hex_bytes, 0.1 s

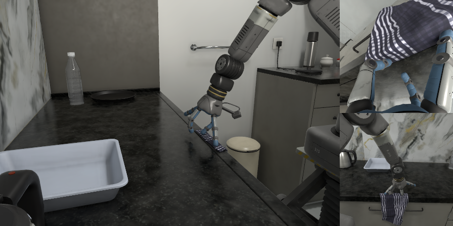R 90 294 789, -39 92 6, -83 -32 -46, 33, tips 0 -23 123, 97 0 108, 0 24 123, -96 0 109. Camera 1134, 0 28 96, 100 1 0

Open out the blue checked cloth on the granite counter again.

800800800800800800B41800800800800800800800800800800800800
